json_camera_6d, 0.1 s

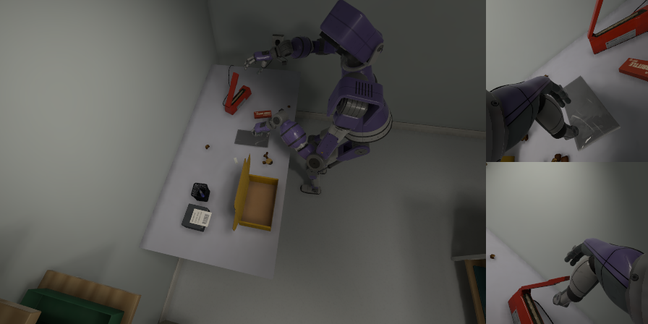R 56 -553 1316, -50 44 74, -86 -16 -49, 72, tips 15 3 124, 24 90 126, 6 90 125, -10 40 66. L 114 -170 1355, 8 46 88, 97 15 -17, 50, tips 15 -14 124, 24 -79 126, 6 -79 125, -10 -40 67. Base. Camera 1972, -8 -46 -89
{"right": {"position": [0.056, -0.553, 1.316], "rotation": [0.095, 0.881, -0.463, -0.859, -0.162, -0.486], "gripper": 0.072, "thumb": [0.015, 0.003, 0.124], "index": [0.024, 0.090, 0.126], "middle": [0.006, 0.090, 0.125], "ring": [-0.010, 0.040, 0.066]}, "left": {"position": [0.114, -0.170, 1.355], "rotation": [0.212, -0.876, 0.434, 0.974, 0.152, -0.169], "gripper": 0.050, "thumb": [0.015, -0.014, 0.124], "index": [0.024, -0.079, 0.126], "middle": [0.006, -0.079, 0.125], "ring": [-0.010, -0.040, 0.067]}, "base": [0.000, 0.000, 0.000]}

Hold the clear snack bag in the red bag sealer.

{"right": {"position": [0.057, -0.553, 1.316], "rotation": [0.096, 0.881, -0.463, -0.858, -0.163, -0.487], "gripper": 0.072, "thumb": [0.015, 0.003, 0.124], "index": [0.024, 0.090, 0.126], "middle": [0.006, 0.090, 0.125], "ring": [-0.010, 0.040, 0.066]}, "left": {"position": [0.114, -0.168, 1.361], "rotation": [0.212, -0.875, 0.435, 0.974, 0.153, -0.167], "gripper": 0.050, "thumb": [0.015, -0.014, 0.124], "index": [0.024, -0.079, 0.126], "middle": [0.007, -0.079, 0.125], "ring": [-0.010, -0.041, 0.066]}, "base": [0.001, 0.000, 0.000]}
